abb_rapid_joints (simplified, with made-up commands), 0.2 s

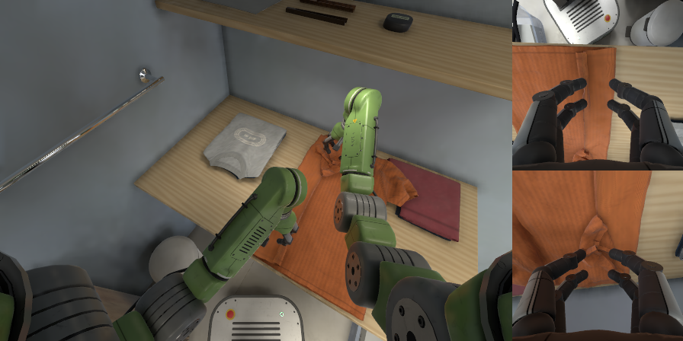R joints 11 32 18 66 129 134 65, 644 -311 129, 16 -6 -99, 58 81 4, 33, tips 18 -24 147, 18 25 147, -18 24 147, -18 -24 147. L joints -46 -33 85 64 116 153 41, 330 -57 131, 0 0 -100, 51 86 0, 32, tips 18 24 147, 18 -24 146, -18 -24 146, -18 24 146. Torso joints 699. Base. Head 0 54. Camera 106 -1 755, 58 0 -81, 0 -100 0
T_ROB_R: MoveAbsJ [10.6,31.7,18.0,65.7,128.6,133.8,65.1], v10, fine, tool0;
T_ROB_R: g_MoveTo 32.5;
T_ROB_R: Set_thumb [18.5,-24.0,146.6];
T_ROB_R: Set_index [18.4,24.5,146.5];
T_ROB_R: Set_middle [-18.4,23.9,146.6];
T_ROB_R: Set_ring [-18.4,-23.6,147.0];
T_ROB_L: MoveAbsJ [-45.6,-33.2,84.6,63.5,115.8,153.0,40.8], v10, fine, tool0;
T_ROB_L: g_MoveTo 32.1;
T_ROB_L: Set_thumb [18.3,24.0,146.8];
T_ROB_L: Set_index [18.4,-24.1,146.5];
T_ROB_L: Set_middle [-18.4,-24.1,146.4];
T_ROB_L: Set_ring [-18.4,23.9,146.5];
Set_torso [698.6];
Set_base [0.0,0.0,0.0];
Set_head [-0.1,54.4];

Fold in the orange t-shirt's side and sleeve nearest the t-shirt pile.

T_ROB_R: MoveAbsJ [11.0,32.4,17.2,65.5,129.6,133.7,68.9], v20, fine, tool0;
T_ROB_R: g_MoveTo 32.1;
T_ROB_R: Set_thumb [18.5,-23.8,146.5];
T_ROB_R: Set_index [18.4,24.8,146.9];
T_ROB_R: Set_middle [-18.4,24.4,146.7];
T_ROB_R: Set_ring [-18.4,-23.7,146.9];
T_ROB_L: Set_thumb [18.3,23.9,146.8];
T_ROB_L: Set_index [18.4,-24.3,146.4];
T_ROB_L: Set_middle [-18.4,-23.9,146.4];
T_ROB_L: Set_ring [-18.4,24.1,146.1];
Set_base [0.1,0.0,0.0];
